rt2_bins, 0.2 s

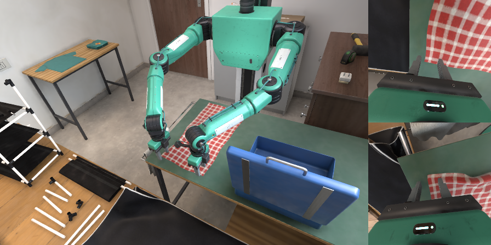R 773 -143 773, -1 1 -100, -100 6 1, 44. L 775 73 781, -2 1 -100, -100 0 2, 44. Base. Camera 1303 417 1610, -61 -46 -65, -52 85 -11

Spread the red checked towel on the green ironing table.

0 125 131 126 128 130 128 153 131 129 122 128 130 127 153 128 128 128
